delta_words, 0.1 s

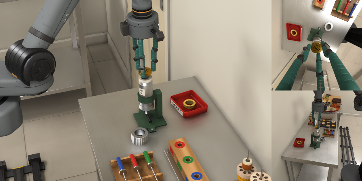R -9 808 1299, 0 100 0, -23 0 -97, 44. Camera 1031, -3 57 82, 100 5 0

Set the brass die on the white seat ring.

R down 4 away 1 tipaway 0 close 9
